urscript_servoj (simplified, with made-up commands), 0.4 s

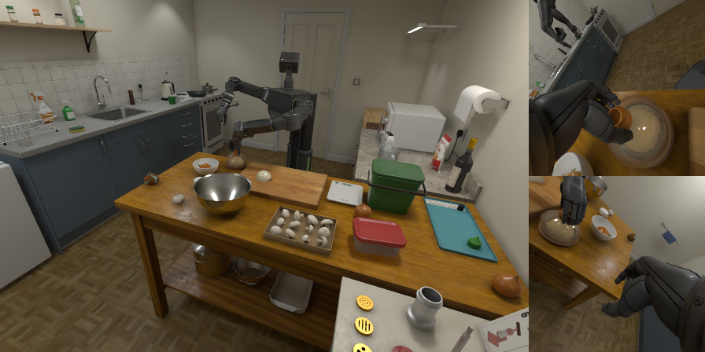R joints 117 61 -117 125 75 -50 41, 477 -171 193, 0 0 -100, 87 50 1, 26, tips 13 13 105, 12 65 105, 5 36 62, -9 34 55, -18 32 50. L joints 88 41 -101 85 126 -60 -69, 516 117 96, -1 -1 -100, 17 99 -1, 48, tips 12 -9 104, 18 -69 106, 3 -70 105, -10 -70 102, -23 -72 91. Torso joints 789. Base. Camera 1203 1442 693, -50 -74 -46, -84 55 3
right: servoj([2.0430, 1.0680, -2.0428, 2.1898, 1.3037, -0.8647, 0.7222])
right: rq_move(174)
right: set_thumb([0.013, 0.013, 0.105])
right: set_index([0.012, 0.065, 0.105])
right: set_middle([0.005, 0.036, 0.062])
right: set_ring([-0.009, 0.034, 0.055])
right: set_little([-0.018, 0.032, 0.050])
left: servoj([1.5419, 0.7186, -1.7681, 1.4913, 2.1909, -1.0391, -1.1999])
left: rq_move(102)
left: set_thumb([0.012, -0.009, 0.104])
left: set_index([0.018, -0.069, 0.106])
left: set_middle([0.003, -0.070, 0.105])
left: set_ring([-0.010, -0.070, 0.102])
left: set_little([-0.023, -0.072, 0.091])
set_torso([0.789])
set_base([0.000, 0.000, 0.0000])

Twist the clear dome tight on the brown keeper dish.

right: servoj([2.0361, 1.0682, -2.0464, 2.1896, 1.2934, -0.8591, 0.7259])
right: rq_move(175)
right: set_thumb([0.013, 0.012, 0.104])
right: set_middle([0.006, 0.036, 0.063])
right: set_little([-0.018, 0.033, 0.050])
left: servoj([1.7591, 0.8029, -2.0714, 1.8307, 1.6205, -0.5372, -0.0146])
left: rq_move(103)
left: set_thumb([0.012, -0.008, 0.104])
left: set_index([0.018, -0.070, 0.106])
left: set_ring([-0.011, -0.071, 0.102])
left: set_little([-0.023, -0.071, 0.092])
set_torso([0.792])
set_base([0.000, 0.000, -0.0002])
